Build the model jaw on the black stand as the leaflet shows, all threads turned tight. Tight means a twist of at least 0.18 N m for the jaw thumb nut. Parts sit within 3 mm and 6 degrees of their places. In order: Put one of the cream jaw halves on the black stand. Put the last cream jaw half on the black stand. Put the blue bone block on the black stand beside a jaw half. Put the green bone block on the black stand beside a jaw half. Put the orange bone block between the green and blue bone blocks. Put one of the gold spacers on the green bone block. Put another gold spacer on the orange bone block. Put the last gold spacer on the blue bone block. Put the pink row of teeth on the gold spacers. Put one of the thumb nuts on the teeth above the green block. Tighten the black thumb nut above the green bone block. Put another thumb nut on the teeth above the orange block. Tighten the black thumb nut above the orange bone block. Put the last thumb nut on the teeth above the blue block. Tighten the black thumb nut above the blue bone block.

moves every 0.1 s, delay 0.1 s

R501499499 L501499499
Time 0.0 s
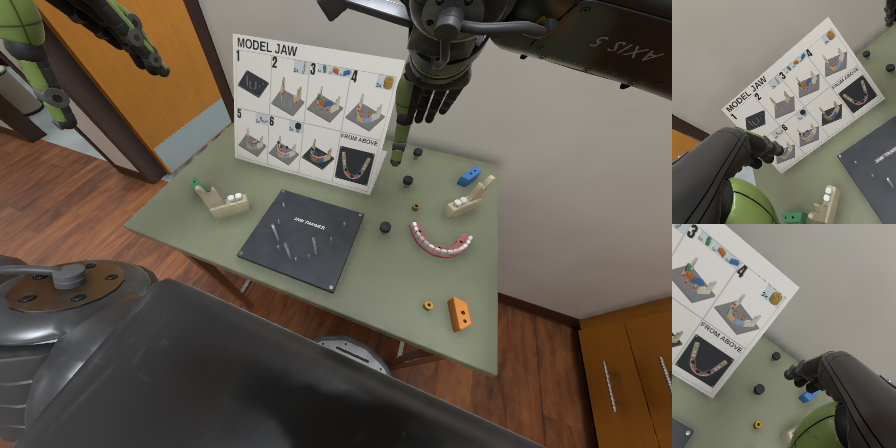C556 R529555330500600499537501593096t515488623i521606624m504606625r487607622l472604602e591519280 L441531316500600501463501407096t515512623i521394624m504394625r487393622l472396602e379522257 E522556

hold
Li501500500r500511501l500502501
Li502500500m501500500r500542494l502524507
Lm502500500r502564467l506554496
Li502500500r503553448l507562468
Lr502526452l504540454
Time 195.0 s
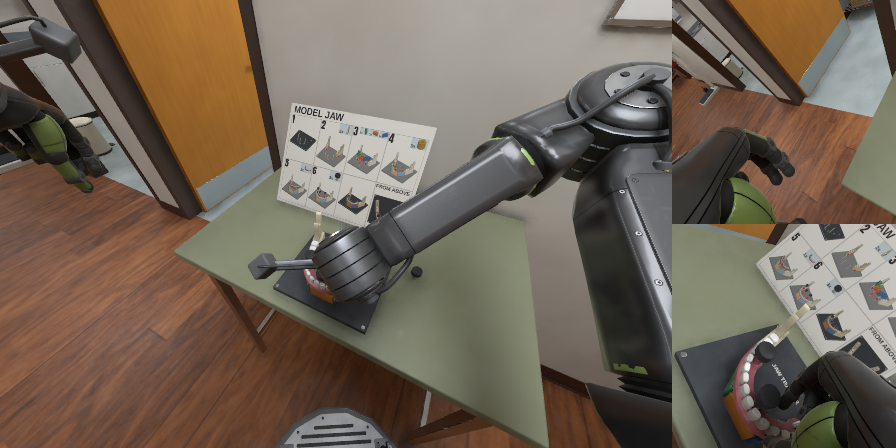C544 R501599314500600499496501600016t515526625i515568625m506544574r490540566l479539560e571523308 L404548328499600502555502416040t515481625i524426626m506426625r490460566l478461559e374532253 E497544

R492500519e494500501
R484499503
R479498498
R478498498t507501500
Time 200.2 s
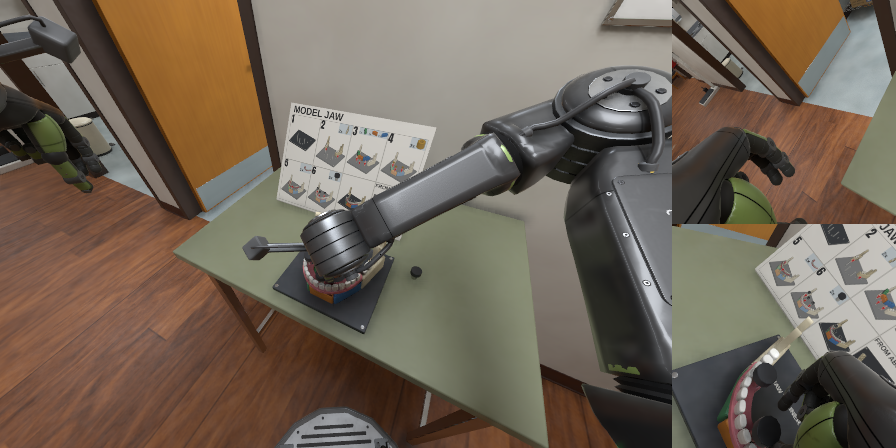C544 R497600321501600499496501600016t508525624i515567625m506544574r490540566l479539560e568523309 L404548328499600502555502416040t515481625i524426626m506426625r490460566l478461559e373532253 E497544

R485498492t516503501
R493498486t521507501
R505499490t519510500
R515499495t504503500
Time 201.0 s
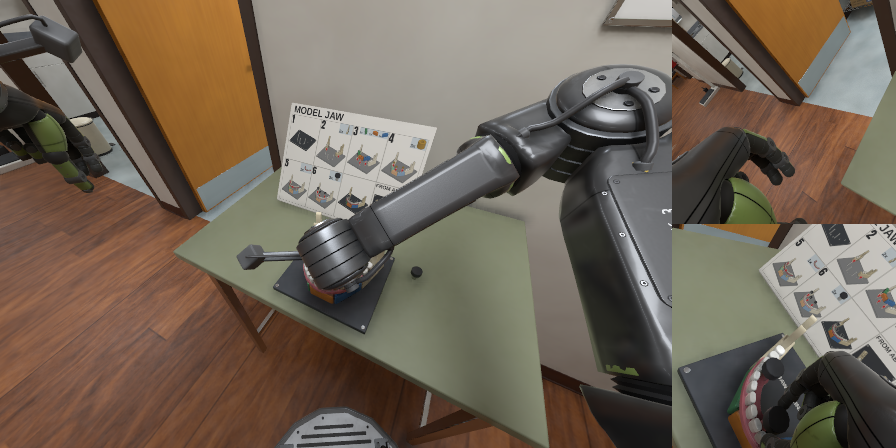C544 R496600317500600500496500600015t517526624i515568625m506544574r490540566l479539560e567523309 L405548328498600502555502416040t515481625i524426626m506426625r490460566l478461559e373532253 E497544

hold
hold
R501499499
R501499499
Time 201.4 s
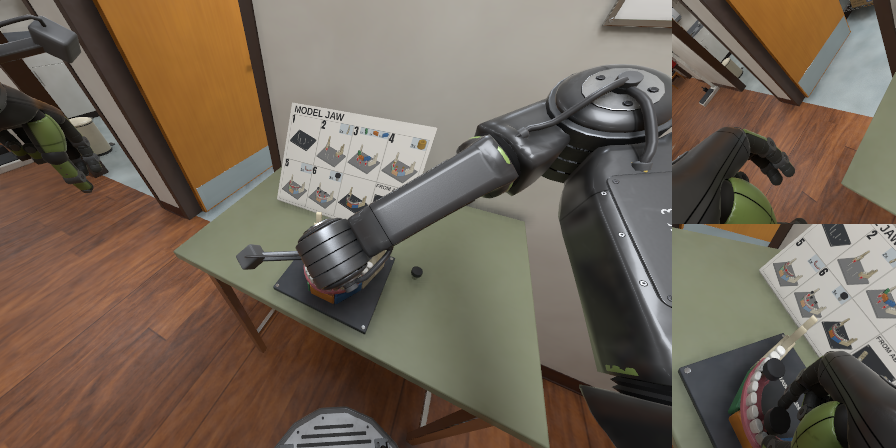C544 R496600317500600499496501600016t516525624i515568625m506544574r490540566l479539560e567523309 L404548328499600502555502416040t515481625i524426626m506426625r490460566l478461559e374532253 E497544

R500499499
hold
hold
hold
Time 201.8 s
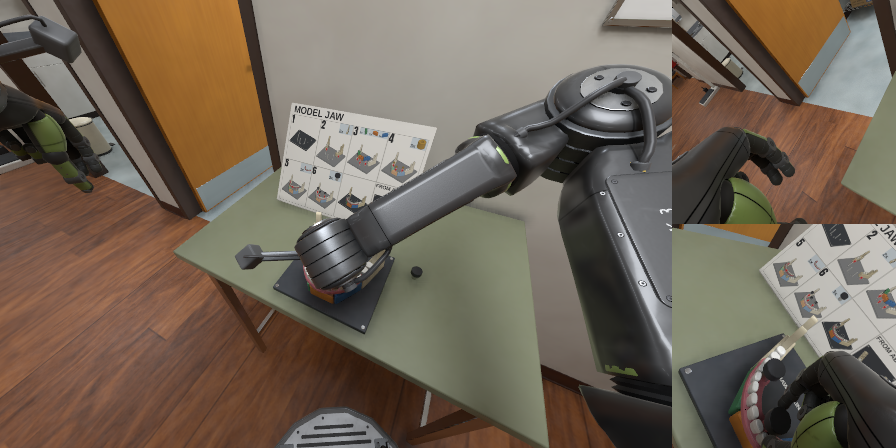C544 R496600317500600499496501600016t516525624i515568625m506544574r490540566l479539560e567523309 L404548328499600502555502416040t515481625i524426626m506426625r490460566l478461559e374532253 E497544

R501498499t499504499i500496499
R500497498t500512497i501488497m500500498r500500498l500500498
Rt500504500i500495500m500500501r500500501l500499500
R500499499501500500500t501505499i501495499m500500501r500500501l501500500
Rt503521493i504478492m500500499r500501499l500500499
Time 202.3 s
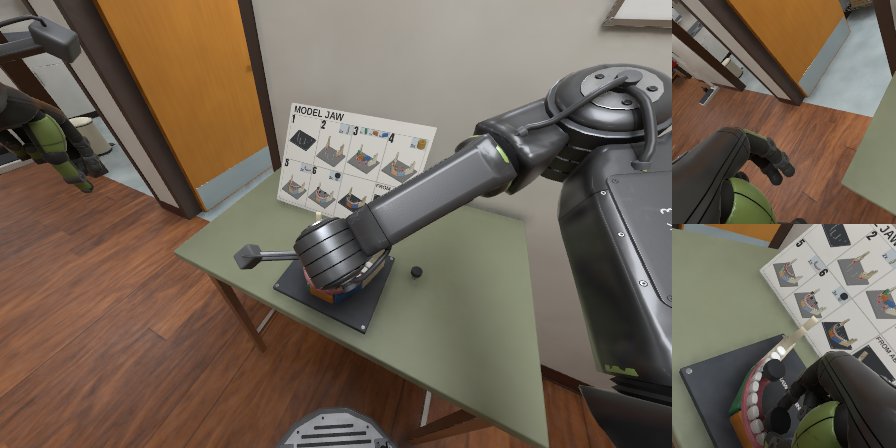C544 R496599317500600499496501600011t515529624i515565625m506544573r490540565l479539559e566523309 L404548328499600502555502416040t515481625i524426626m506426625r490460566l478461559e374532253 E497544

Rt505538482i507464481m500500497r500500497l501500497
Rt506542478i508460477l501500497
Rt506542478i508459476m500500497r500500497l501501497
Rm500500497r500500497l501500497
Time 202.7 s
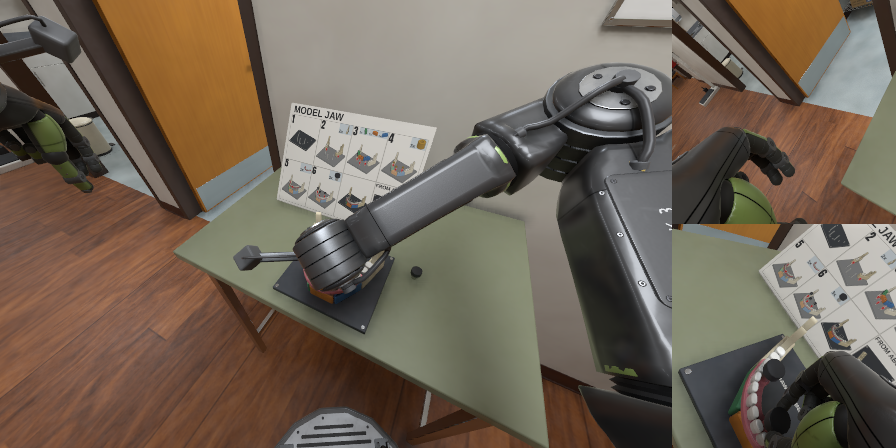C544 R496599317500600500496500600009t515530623i516564625m506544572r490540564l479539557e566523309 L404548328499600502555502416040t515481625i524426626m506426625r490460566l478461559e374532253 E497544

Rm500500497l500500498
Rm500500497r500500497l500500498
hold
R500499500500503500500m500500497r500501497l500501498
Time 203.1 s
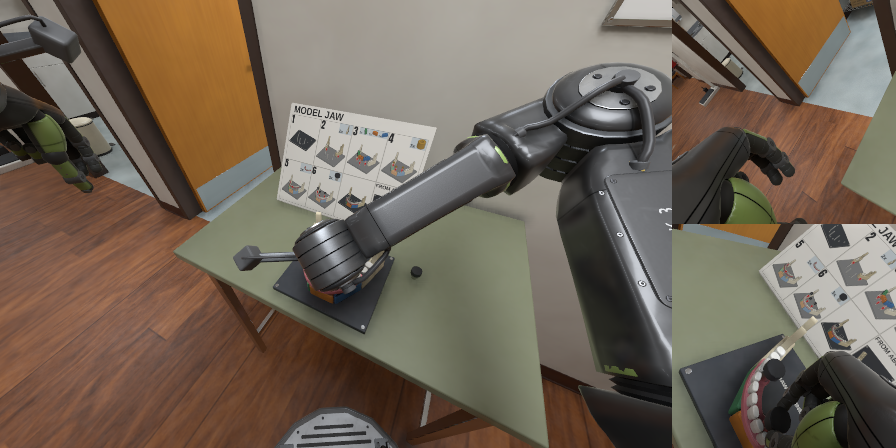C544 R496599317500600500496500600008t515531623i515564625m507544568r490540560l479539554e566523309 L404548328499600502555502416040t515481625i524426626m506426625r490460566l478461559e374532253 E497544

R500499500500516500500
R500499500500530500500m500500497
R500499500500537500500t508541478r499501499l500501499e466500501
R502499500500539500500
